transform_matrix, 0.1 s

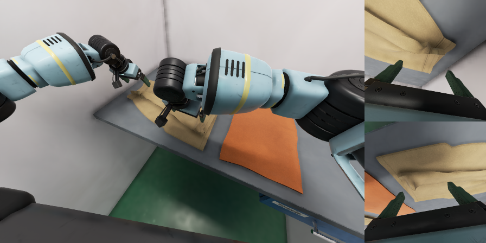R 546 36 908, 45 -15 -88, 34 94 1, 110. L 730 309 912, 52 -9 -85, 16 99 0, 110. Base. Head 8 48. Camera 216 11 1230, 66 9 -74, 14 -99 0
right matrix: -0.827 0.341 0.447 0.546 0.306 0.940 -0.152 0.036 -0.472 0.011 -0.882 0.908; gripper: 0.110
left matrix: -0.838 0.165 0.521 0.730 0.139 0.986 -0.089 0.309 -0.528 -0.002 -0.849 0.912; gripper: 0.110
base: 0.000 0.000 0.000
head: 0.141 0.838

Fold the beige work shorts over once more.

right matrix: -0.871 0.359 0.334 0.547 0.339 0.933 -0.118 0.048 -0.354 0.010 -0.935 0.910
left matrix: -0.895 0.156 0.419 0.724 0.140 0.988 -0.068 0.310 -0.424 -0.002 -0.906 0.914
head: 0.142 0.837
